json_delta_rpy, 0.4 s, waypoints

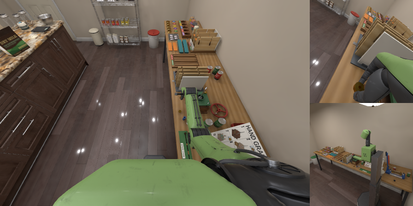R 622 -225 93, -1 0 -100, 98 -18 -1, 9, tips 15 30 125, 15 64 125, 7 45 63, -11 43 56. Base. Head 0 58. Camera 119 0 803, 53 0 -85, 0 -100 0

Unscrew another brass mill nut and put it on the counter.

{"arm": {"position": {"x": 2.5, "y": 7.6, "z": -46.4}, "rotation": {"roll": 0.0, "pitch": -0.5, "yaw": 1.5}, "grip": 0.00, "thumb": {"thumb_x": 0.6, "thumb_y": 11.4, "thumb_z": -3.9}, "index": {"index_x": 2.2, "index_y": -12.0, "index_z": -3.9}, "middle": {"middle_x": 0.0, "middle_y": -0.2, "middle_z": 0.4}, "ring": {"ring_x": 0.0, "ring_y": 0.0, "ring_z": -0.1}}, "base": {"forward": -0.1, "left": 0.0, "turn_left": 0.0}}
